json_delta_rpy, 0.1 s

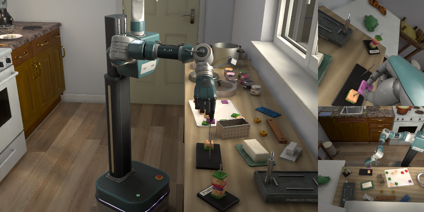R 680 -399 1004, 9 5 -99, 49 -87 0, 3, tips 15 34 124, 16 60 125, 6 44 74, -10 40 67, -21 39 60. Base. Camera 1142 -1424 1500, -51 77 -38, 83 56 1

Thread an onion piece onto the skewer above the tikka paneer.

{"arm": {"position": {"x": -0.4, "y": 0.2, "z": -5.9}}}
